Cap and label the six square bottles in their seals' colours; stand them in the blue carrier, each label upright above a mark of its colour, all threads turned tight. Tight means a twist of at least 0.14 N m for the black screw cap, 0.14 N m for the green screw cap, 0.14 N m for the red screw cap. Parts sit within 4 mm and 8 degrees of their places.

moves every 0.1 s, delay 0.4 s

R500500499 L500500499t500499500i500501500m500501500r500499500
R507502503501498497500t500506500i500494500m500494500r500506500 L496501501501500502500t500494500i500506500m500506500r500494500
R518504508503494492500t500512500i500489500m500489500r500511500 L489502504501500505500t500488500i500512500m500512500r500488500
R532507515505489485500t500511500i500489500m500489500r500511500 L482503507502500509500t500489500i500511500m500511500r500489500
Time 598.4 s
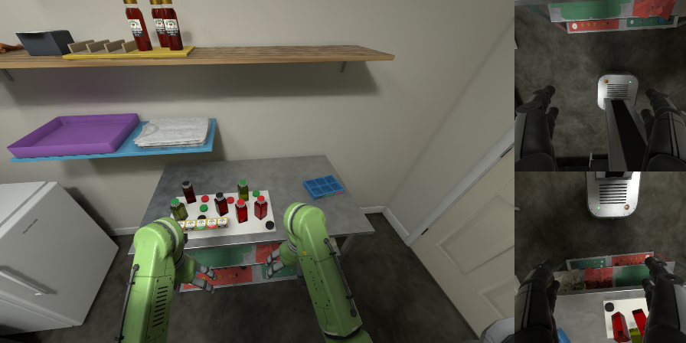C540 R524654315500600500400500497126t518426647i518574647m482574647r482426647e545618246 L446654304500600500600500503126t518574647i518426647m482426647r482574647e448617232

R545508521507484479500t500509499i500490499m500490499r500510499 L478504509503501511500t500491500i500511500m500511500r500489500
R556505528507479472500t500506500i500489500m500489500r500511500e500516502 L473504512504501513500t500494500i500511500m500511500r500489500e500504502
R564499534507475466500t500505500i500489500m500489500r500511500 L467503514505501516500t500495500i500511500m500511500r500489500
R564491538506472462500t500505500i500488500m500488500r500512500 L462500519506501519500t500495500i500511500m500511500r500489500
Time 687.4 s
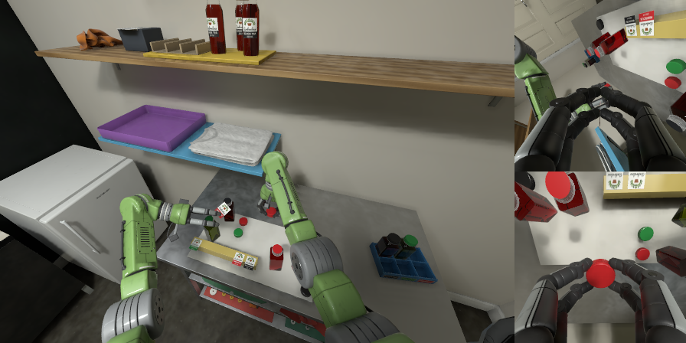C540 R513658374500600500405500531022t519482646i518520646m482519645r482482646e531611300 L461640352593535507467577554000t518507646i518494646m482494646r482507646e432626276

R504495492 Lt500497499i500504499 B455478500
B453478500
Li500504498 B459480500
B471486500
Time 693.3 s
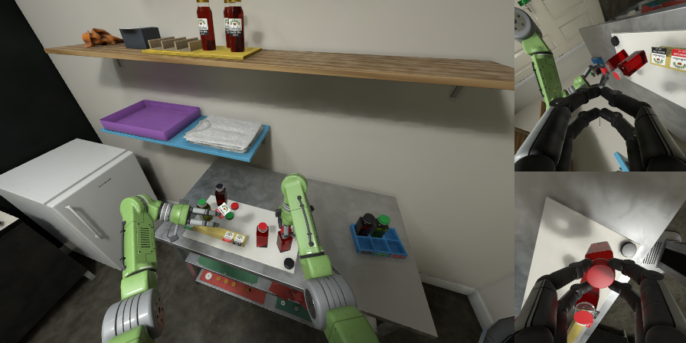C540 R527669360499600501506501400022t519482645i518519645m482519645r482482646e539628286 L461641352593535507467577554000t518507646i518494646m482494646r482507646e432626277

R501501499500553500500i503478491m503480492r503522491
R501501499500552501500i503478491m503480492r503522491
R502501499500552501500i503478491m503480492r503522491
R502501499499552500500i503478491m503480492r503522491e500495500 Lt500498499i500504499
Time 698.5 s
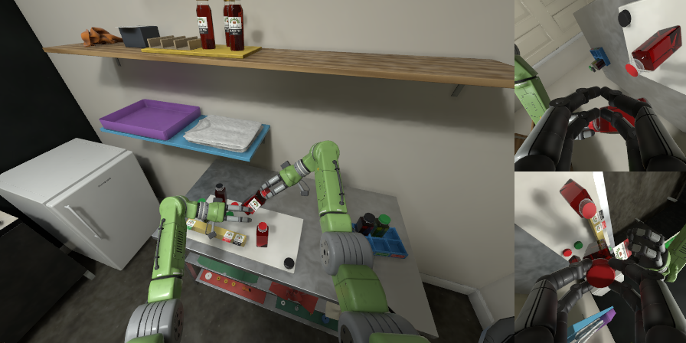C540 R508632378429570499452451427022t519482645i518519645m482519646r482482646e549608304 L489644359594532514466575557000t518506646i518493646m482494646r482507646e442632274

Ri503478491m503480491r503522491 L504497502485486509500
Ri503478491m503480491r503522491 L504496502485486509500
Ri503478490m503480491r503522491 L504497502486487508500
Ri503478490m503480491r503522491 L503498501489490507500
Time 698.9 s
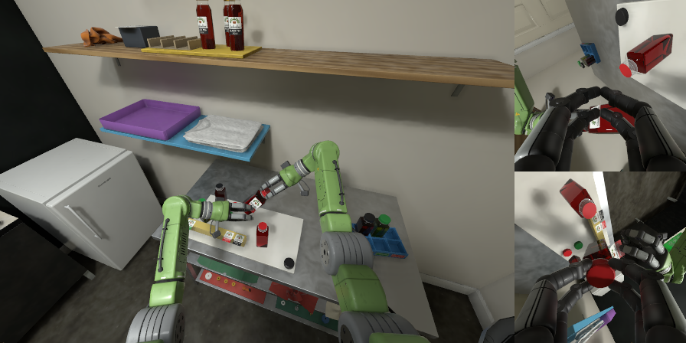C540 R508632378429570499452451427022t519482645i518519645m482519646r482482646e549608304 L490645361588543522452578540000t518507646i518493646m482494646r482507646e444632272

Ri503478491m503480491r503522491 L502497501493493505500
Ri503478491m503480491r503522491
Ri503478491m503480491r503522491 L500499499499499500500
Ri503478491m503480491r503522491
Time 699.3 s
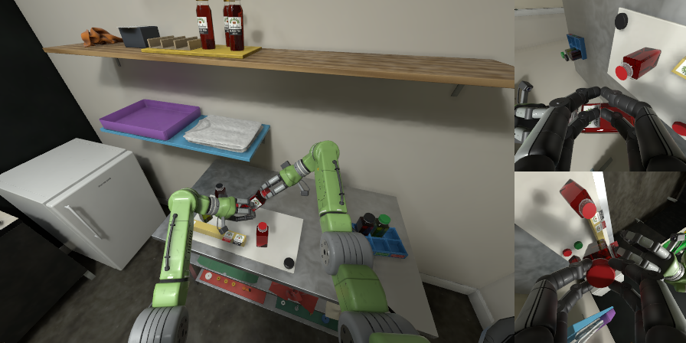C540 R508632378429570499452451427022t519482645i518519645m482519646r482482646e549608304 L492645363577558528438577513000t518507646i518493646m482494646r482507646e446630271

Ri503478491m503480491r503522491
Ri503478491m503480491r503522491
Ri503478491m503480491r503522491 L500499498
Ri503478491m503480491r503522491
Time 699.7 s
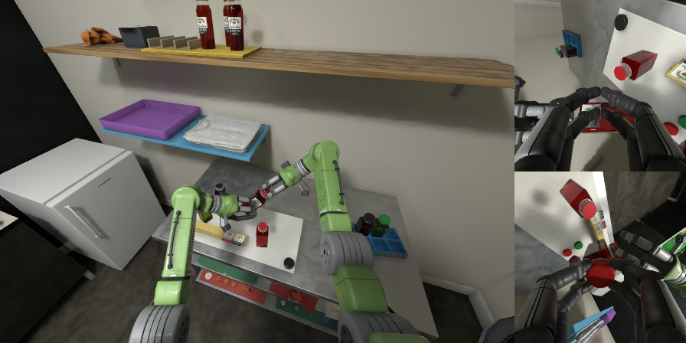C540 R508632378429570499452451427022t519482645i518519645m482519646r482482646e549608304 L492644363574561528435576506000t518507646i518493646m482494646r482507646e447629271

Ri503478491m503480491r503522491 L500499497
Ri503478491m503480491r503522491
Ri503478491m503479491r503522491
Ri503478491m503479491r503522491 Lt500497499
Ri503478491m503480491r503522491 L500500499499499501500
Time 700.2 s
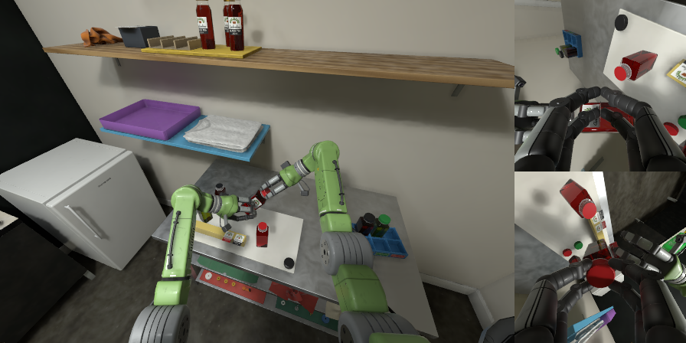C540 R508632378429570499452451427022t519482645i518519645m482519646r482482646e549608304 L492644363574561528435576506000t518507646i518493646m482494646r482507646e447629271

Ri503478491m503480491r503522491 L502498500494495504500
Ri503478491m503479491r503522491 L504495500489490507500t500498499
Ri503478491m503479491r503522491 L506494501486486509500
Ri503478491m503479491r503522491 L506495502485485509500
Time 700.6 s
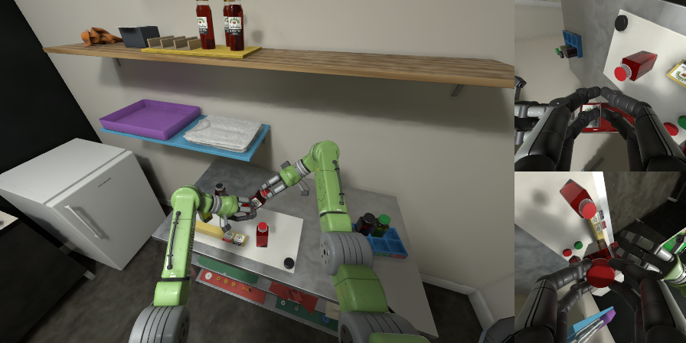C540 R508632378429570499452451427022t519482645i518519645m482519646r482482646e549608304 L492644363574561528435576506000t518506646i518493646m482494646r482507646e447629271

Ri503478491m503479491r503522491 L505496503488489507500
Ri503478491m503479491r503522491 L503499503492493504500
Ri503478491m503479491r503522491 L502500504495495503500
R499498498500500501500i503478490m503479491r503522491 L501500504496496503500
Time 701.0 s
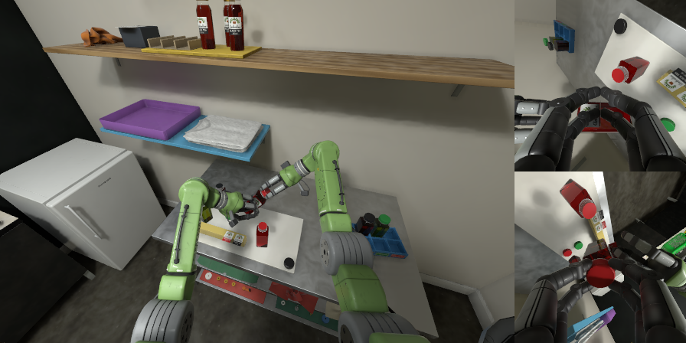C540 R508632378429571499452451427022t519482645i518519645m482519646r482482646e549608304 L493643364563573528428568484000t518507646i518493646m482494646r482507646e449626273

Ri503478490m503479491r503522491 L501500503497498502500
Ri503478490m503479491r503522491
Ri503478490m503479491r503521491 L500500499
Ri503478491m503479491r503521492
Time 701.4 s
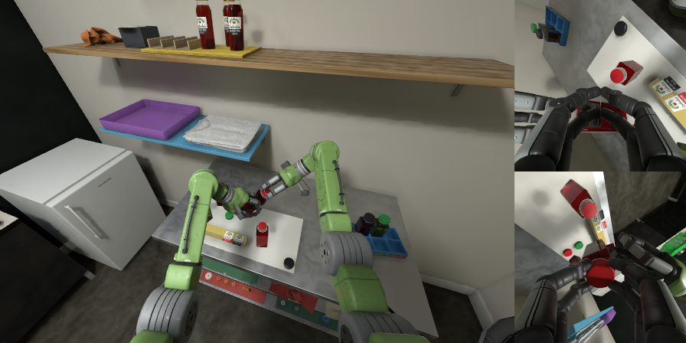C540 R508632378429571499452451427022t519482645i518519646m482519646r482482646e549608304 L494643365555580525427561469000t518507646i518493646m482494646r482507646e451621277

Ri503478491m503479491r503521492
Ri503477490m503479491r503521492 Lt501500500i500501500m500501499r500504500
Ri503477490m503479491r503521492 Lt501500500i500501500
Ri503477490m503479491r503521492 Lt500499500i500501500r500504500
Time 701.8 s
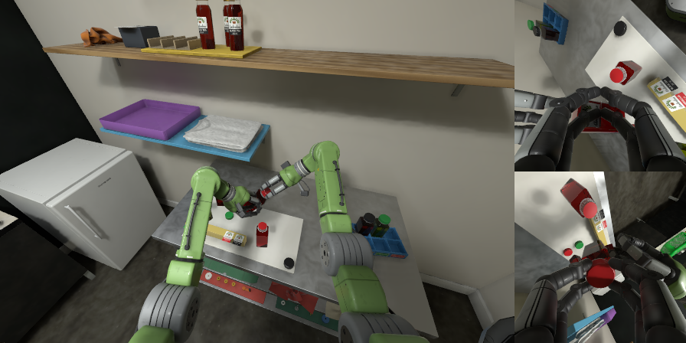C540 R508632378429570500452451427022t519482645i518520646m482519646r482482646e549609303 L494643366554581524426559467000t518507646i518493646m482495645r482508646e452620279

Ri503477490m503479491r504521492 Lt499499500i500501500r500504499
Ri503477490m503479491r504521492 Lr500504499
Ri503477490m504479491r504521492 Lr500504499
Ri503477490m504479491r504521492 Li500501499r500504499
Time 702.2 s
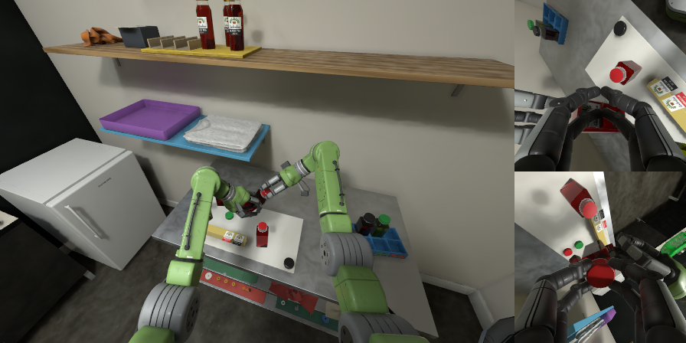C540 R508632378429570500452451427022t519482645i518520646m482519646r482482646e549609303 L494643366554581524426559467000t519507647i518493647m482496644r482511646e452620279

Ri503477490m504479491r504521492 Lr500505499
Ri504477490m504479491r504521492
Ri504477490m504479491r504521492
Ri504477490m504479491r504521492
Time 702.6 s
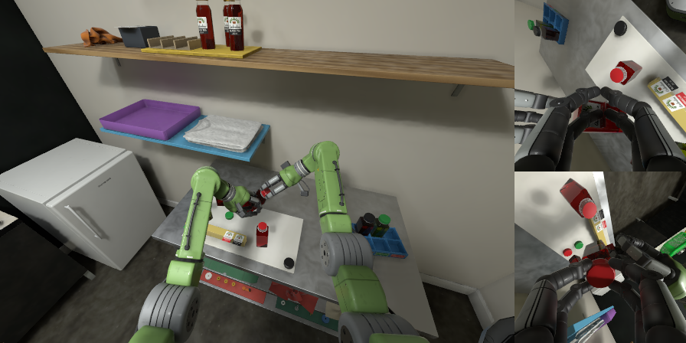C540 R508633378429570500452451427022t519482645i518520646m482519646r482482646e549609304 L495643366554581525426559467000t518507647i518493647m482498643r482514645e452620279

Ri504477490m504479491r504521492
Rt499513495i504477490m504479491r504521492 Lr500510503
Ri504477490m504479491r504521492
Ri504477490m504479491r504521492 Lr500510502
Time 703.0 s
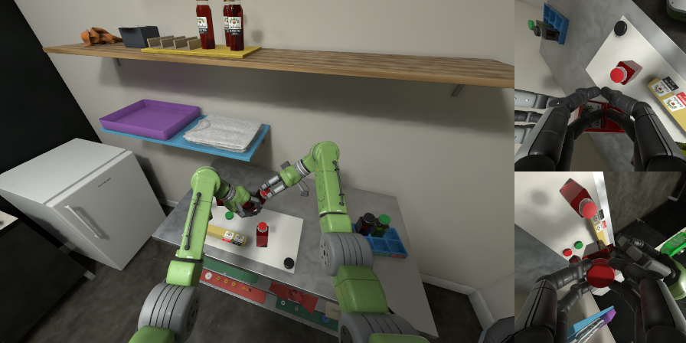C540 R508633378429570499452451427022t519482645i518520646m482519646r482482646e549609304 L495643366554581525427559467000t518507647i518493646m482499643r482517644e452620279

Ri504477490m504479491r504521492 Lr500510502
Ri504477490m504479491r504521492 Lr500508501
R500498498i504477490m504479491r504521492 Lr500507500
Ri504477490m504479491r504521492 Lt500505500i500495500m500489504r500495500
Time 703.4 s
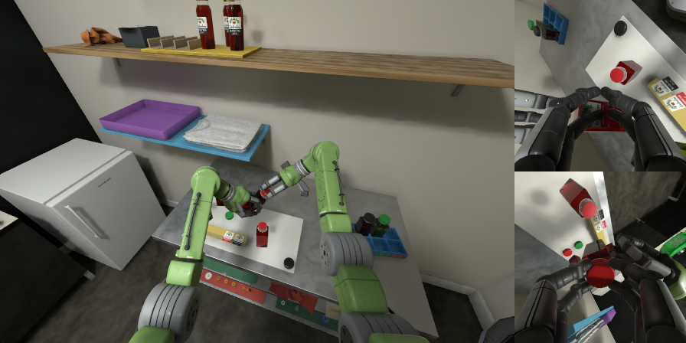C540 R508633378429570499452451427022t519482645i518519646m482519646r482482646e549609304 L495643366554581525426559467000t518507647i518493646m482499643r482521646e452620279

Ri504477490m504479491r504521492 L499498494t500511500i500490500m500481504r500487499
Ri504477490m504479491r504521492 L497496488t500516499i500485500m500472503r500492499
Ri504477490m504479491r504521492 L494492484501501500500t500517499i500482500m500466501r500503499
Ri504477490m504479491r504521492 L492490484502503500500t500517500i500481500m500466498r500512500
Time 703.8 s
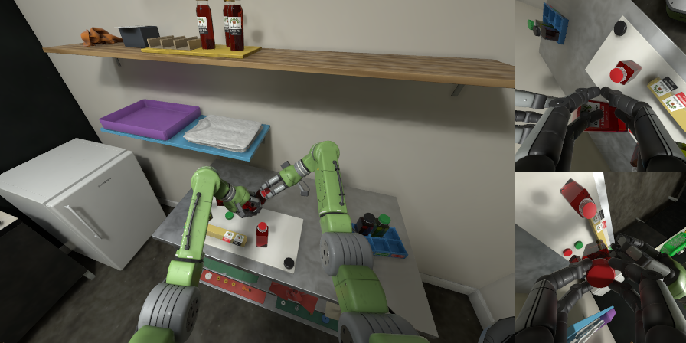C540 R508632378429570499452451427022t519482645i518519646m482519646r482482646e549609304 L494643366554581524426559467000t518507647i518492646m482498643r482532647e452620279

R500498498504496501500i504477490m504479491r504521492 L491490492510516502500t500517500i500481500m500481499r500517500
R500498499509490501500i504477490m504479491r504521492 L491492503520530505500t500513500i500485500m500494500r500514500
R500499499513486501500i504477490m504479491r504521492 L493495510526539506500m500502501
R500500500515484500500i504477490m504479491r504521491 L494496513528540506500m500503501
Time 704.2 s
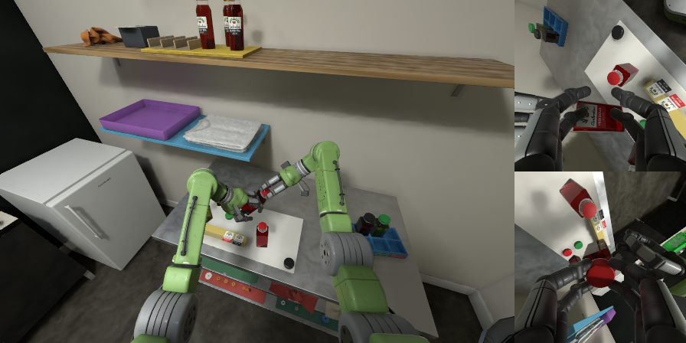C540 R508632378429570499452451427022t519482645i518519646m482519646r482482646e549609304 L493641362554581525426559468034t518526646i518476646m482468646r482525646e451621275

R500499499516483501500i504477490m504479491r504522491 L494496514530540505500
R500497498516483501500i504477490m504479491r504522491 L494495513531539505500
R500498497515484501500i504477490m504479491r504522491 L494495512532538505500
R500498498514486501500i504477490m504479491r504522491 L494496512533537505500
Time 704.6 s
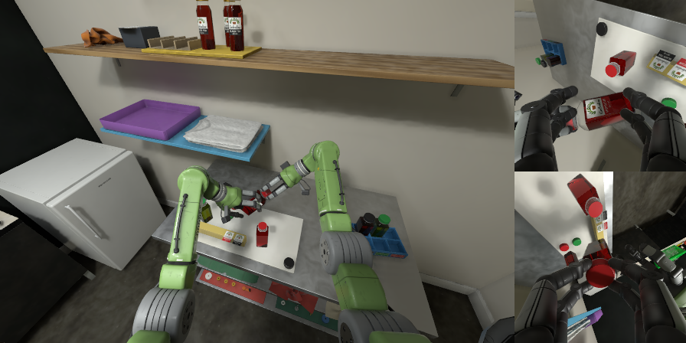C540 R508633378429570498467464413022t519481645i518519646m482519646r482482646e549609305 L490638364560577523421554528067t518541646i518459647m482457646r482541646e449622279

R500498498509491501500i504477490m504479491r504522491 L497498513533537504500
Ri504477490m504479491r504522491 L500501514533535504500
Ri504477490m504479491r504522491 L508508512525525503500
Ri504477490m504479491r504522491 L516515508514512502500
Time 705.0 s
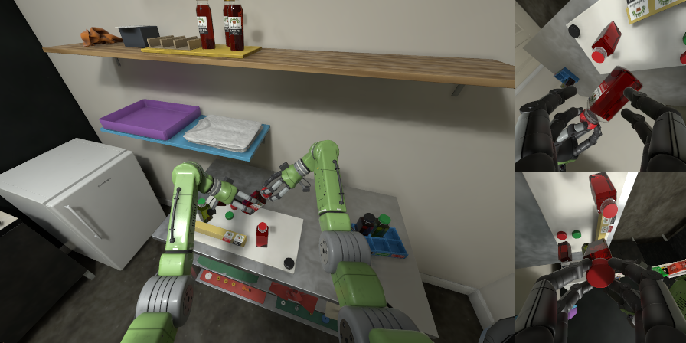C540 R508632378429570497487482403022t519481645i518519646m482519646r482482646e549610305 L488637369566572521445528579067t518541646i518458646m482458646r482541646e447622284

R500498498500499500500i504477490m504479491r504522491 L519517505505504501500
Ri504477490m504479491r504522491 L517514503
Ri504477490m504479491r504522491 L511509501
Ri504477490m504479491r504522491
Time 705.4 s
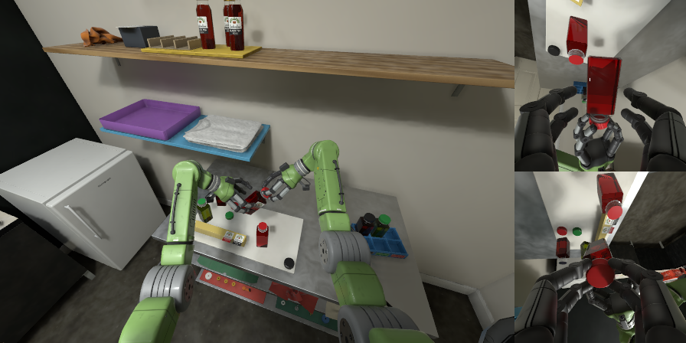C540 R508632378429570497492487401022t519481645i518519646m482519646r482482646e549610305 L491640375572567518485490598067t518541646i518458646m482458646r482541646e447623290

Ri504477490m504479491r504522491
Ri504477490m504479491r504522491
Ri504477490m504479491r504522491
Ri504477490m504479491r504522491
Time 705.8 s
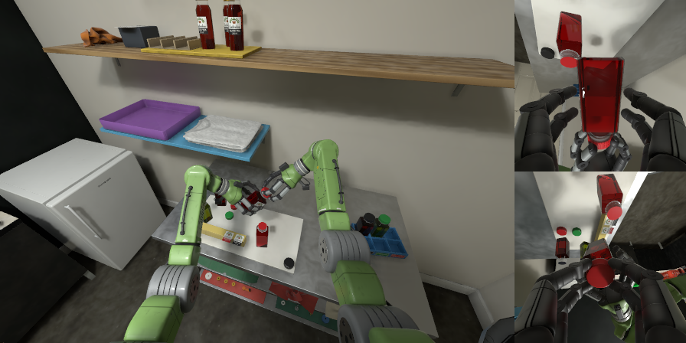C540 R508632378429571496493487401022t519481645i518519646m482519646r482482646e549610306 L495645377572567518486489598067t518541646i518458646m482458646r482541646e448624291

Rt498518493i504472486m504474487r504528487 Lt500495500i500505500m500505500r500495500
Rt498519492i504471485m504472486r504529486
Ri504470485m504472486r504529486 L500499498t500495500i500505500m500505500r500495500
Ri504471485m504472486r504529486 Lt500495500i500505500m500505500r500495500
Ri504471485m504472486r504529486 Lt500495500i500505500m500505500r500495500
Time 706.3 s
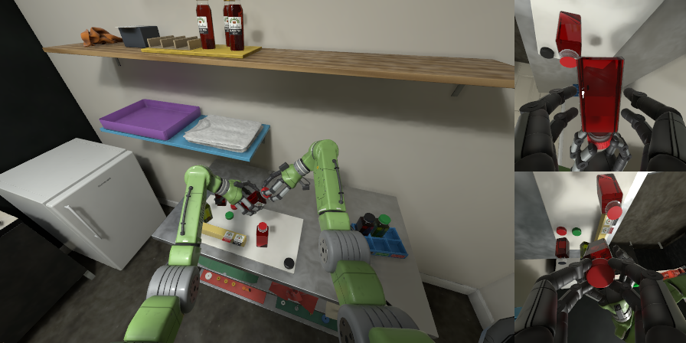C540 R508632378429571496493487401022t519481645i518519646m482519646r482482646e549610306 L495644377572567519485488598066t518540646i518459646m482459646r482541646e449625291

Ri504471485m504472486r504529486 Lt500495500i500505500m500505500r500495500
Ri504471485m504472486r504529486 Lt500496500i500505500m500505500r500495500
Ri504471485m504472486r504529486 Lt500501500i500501500m500505500r500501500
Ri504471485m504472486r504529486 Lt500497499i500505499r500495499
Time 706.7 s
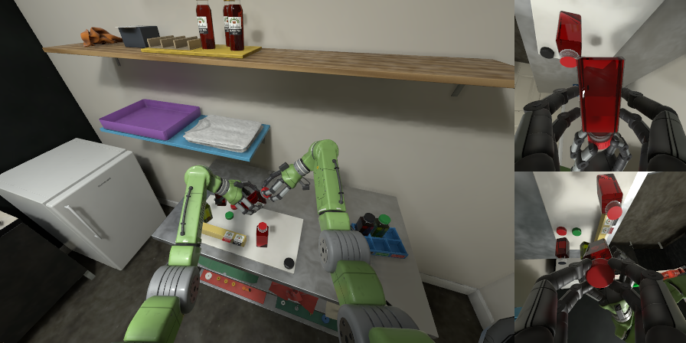C540 R508632378429571496493487401022t518481645i518519645m482518645r482482646e549610306 L495644377572567519485488598052t518533646i518465647m482465646r482534647e449625291

Ri504471486m504472486r504529486 Lt500487497i500518496m500517496r500482496
Ri504471486m504472486r504529486 Lt500478494i500530491m500528491r500469490
Ri504471486m504472486r504529486 Lt500476492i500534488m500533488r500466488
R500499498497504501500i504471486m504472486r504529486
R501499499489513500500i504471486m504472486r504529486
R501498499480522500500i504471486m504472486r504529486
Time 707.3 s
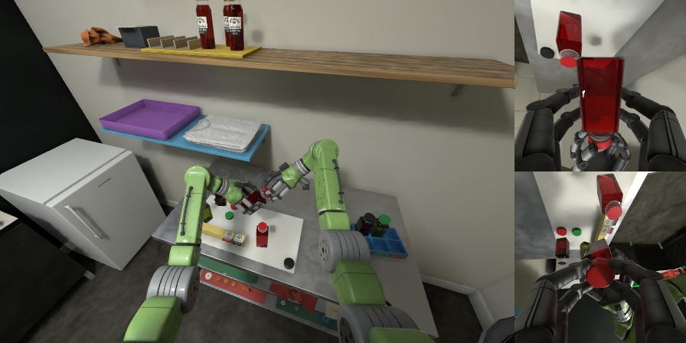C540 R508632378429571496493487401022t518481645i518519645m482518645r482482646e549610306 L495644377572567519485488598047t518531646i518468646m482469646r482532646e449625291

R500498498472530499500i504471486m504472486r504529486
R500499498468535499500i504471486m504472486r504529486e500497496
R500499498466537499500i504471486m504472486r504529486
R500499499466537500500i504471486m504472486r504529486
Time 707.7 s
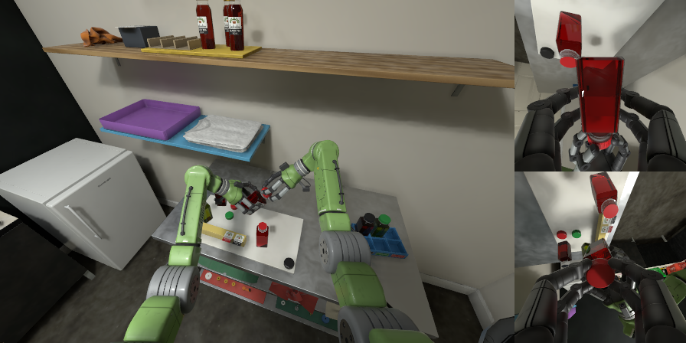C540 R508632378429570497481477405022t518481645i518519645m482518645r482482646e549610305 L495644377572567519485489598046t518530646i518468646m482469646r482531646e449625291

R500499499466537500500i504471486m504472486r504529486
R500498499466537499500i504471486m504472486r504529486
R500498498465537499500i504471486m504472486r504529486
R500498498465537500500i504471486m504472486r504529486e499493499
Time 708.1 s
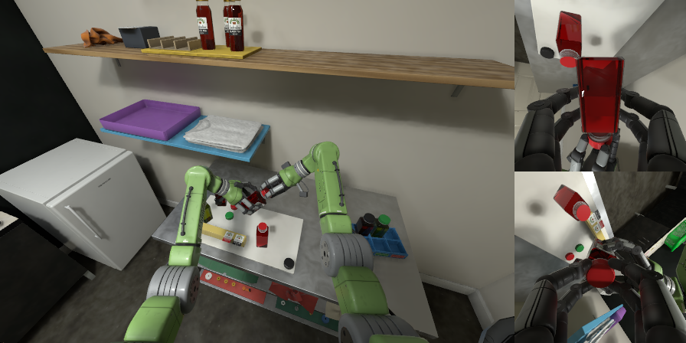C540 R508633378429571500441441445022t518481645i518519645m482518646r482482646e549609303 L495645377572567519485489598046t518530646i518468646m482469646r482531646e449625291

R500499499466537500500i504471486m504472486r504529486
R500499499466537499500i504471486m504472486r504529486
R500499498466537499500i504471486m504472486r504529486
R500498498466537499500i504471486m504472486r504529486
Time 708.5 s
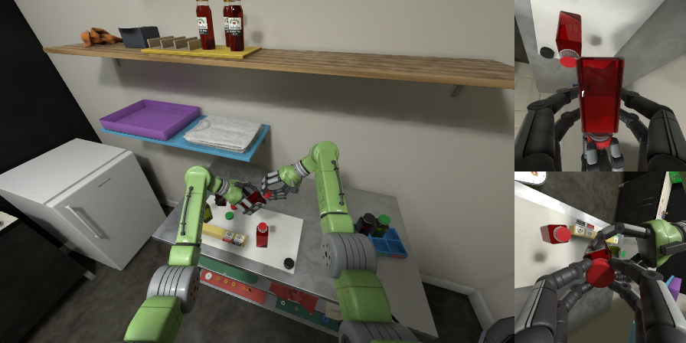C540 R508633378431572502430432524022t518481645i518519645m482518646r482482646e548605301 L495645377572567519485489598046t518530646i518468646m482469646r482531646e449625291

R500498499466537499500i504471486m504472486r504529486
R500498499466537499500i504471486m504472486r504529486e499489503
R500499499466537499500i504471486m504472486r504529486e499494504
R500499499466537499500i504471486m504472486r504529486e499498504
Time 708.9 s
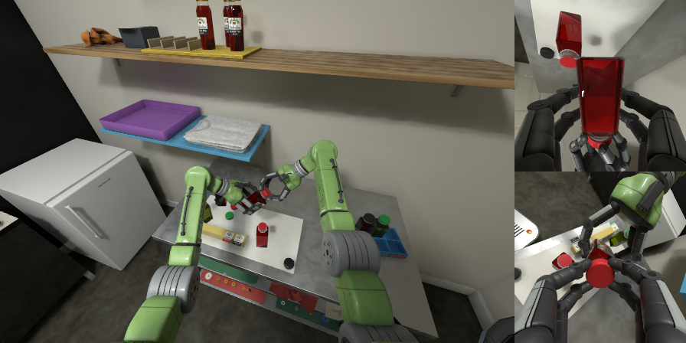C540 R508633378433574502454456577022t518481645i518519645m482518645r482482646e548601300 L495645377572567519485489598046t518530646i518468646m482469646r482531646e449625291

R500499498466537499500i504471486m504472486r504529486e499499504
R500499498467537499500i504471486m504472486r504529486e500500504
R500498499467536499500i504471486m504472486r504529486e500501506 Le500498502
R500499499469534499500i504471486m504472486r504529486
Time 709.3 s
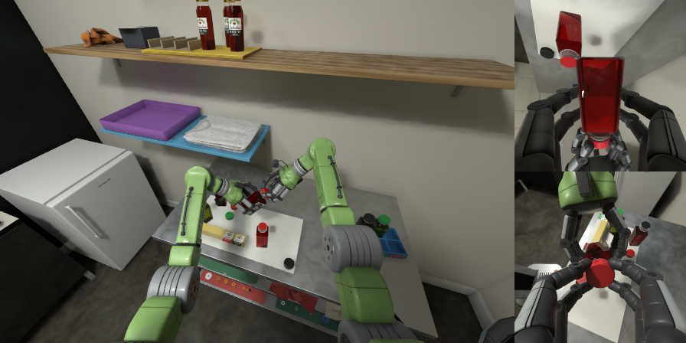C540 R508633378434575499502503600022t518481645i518519645m482518645r482482646e547597301 L495645377572567519485488598046t518530646i518468646m482469646r482531646e449625291

R500499499473530499500i504471486m504473486r504529486e500499505 Le500498502
R500499498476527499500i504471486m504473487r504529486e500501503
R500499498478524499500i504471486m504473487r504529486e501502504
R500499498479523499500i504471486m504473487r504529486
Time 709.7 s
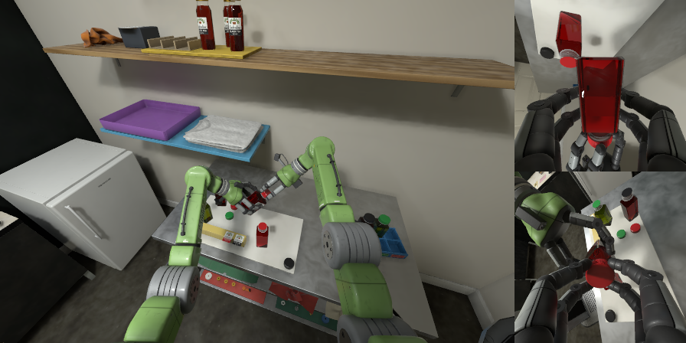C540 R508633378435575496554550568022t518481645i518519645m482518645r482482646e547596303 L495645377572567519485488598046t518530646i518468646m482469646r482531646e449625290

R500499499481521499500t499519492i504471486m504473487r504529486e500498504 Le500499502
R500498499485517500500i504471486m504473487r504529486e500501504 Le500497501
R501499498491509500500i504471486m504473487r504529486
Ri504471486m504472487r504529486
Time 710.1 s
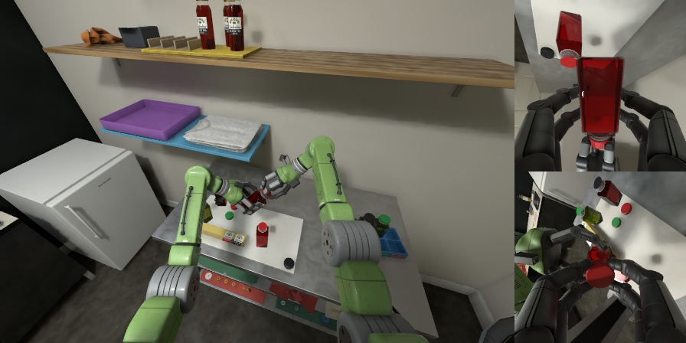C540 R507633377434575495570564531022t518481645i518519645m482518645r482482646e547595303 L495645377572567518485489598046t518530646i518468646m482469646r482531646e449624291

R500499498i504472486m504472487r504529486 Li500531490m500530489r500466487
Ri504472486m504472487r504529486
Ri504472486m504472487r504529486 B502498500
Ri504471486m504472487r504529486 B509490500
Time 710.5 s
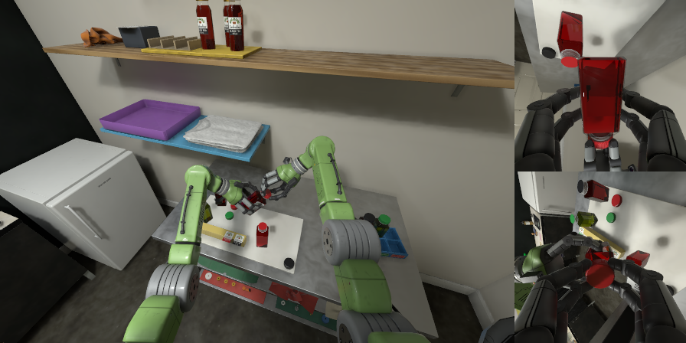C540 R508633378433574494574567507022t518481645i518519645m482519645r482482646e548595304 L495645376572567517487490599046t518531646i518469645m482470646r482532647e449623291

Ri504471486m504472487r504529486 B520478500
Ri504472486m504472487r504529486 B529469500
Ri504472486m504472486r504529485 B532467500
Ri504472486m504472486r504529485 B528471499
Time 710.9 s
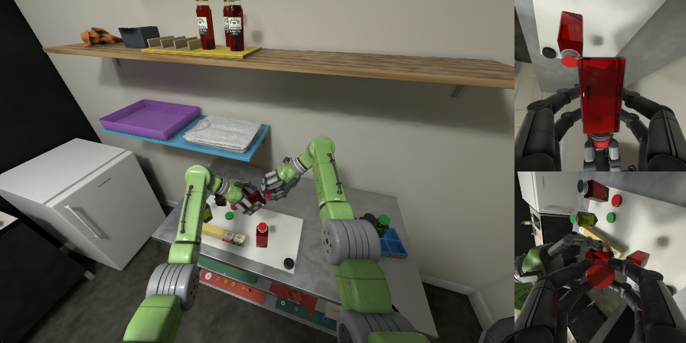C540 R508633378434575495574566507022t518481645i518519645m482519645r482482646e549596305 L496644377572567517487490599046t518531646i518469645m482470645r482532647e450623292

Ri504472486m504472486r504529485 B518481499
Ri504472486m504472486r504529485
Ri504472486m504472486r504529485
Ri504472486m504472486r504529485
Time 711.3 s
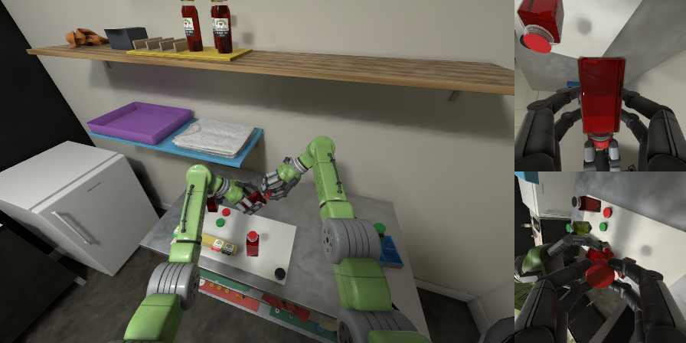C540 R507634378433574494574567507022t518481645i518519645m482519645r482482646e546595303 L495646376572568516487490599046t518531646i518469645m482470645r482532647e447623290

Ri503472486m504472486r504529485
Ri503472486m503472486r504529485
Ri503472486m503472486r503529485
Ri503472486m503472486r503529485
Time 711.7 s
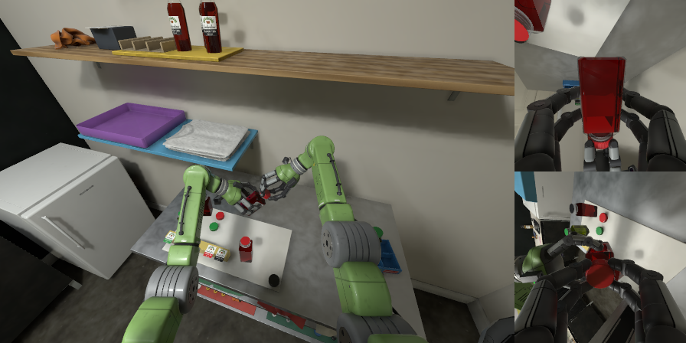C540 R506632376434575495574567507022t518481645i518519645m482519645r482482646e547596302 L494644375572567517487490599046t518531646i518469645m482470645r482532647e448623290

Ri503472486m503472486r503529485
R499496494499502500500i503472486m503472486r503529485
Ri503472486m503472486r503529485
R498498497500500500500i503472486m503472486r503529485 L498498497500500500500t500481494i500525493m500525493r500472490
